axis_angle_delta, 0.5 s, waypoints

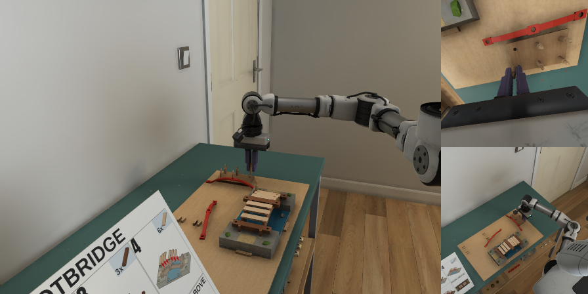R 738 -245 60, 0 0 -100, 100 -1 0, 9. Base. Camera 416 765 529, 37 -86 -35, -92 -39 -3

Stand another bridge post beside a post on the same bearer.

position: -10.7 10.8 3.2; rotation: 0.16 0.92 -0.36 0.1; gripper: 0.7
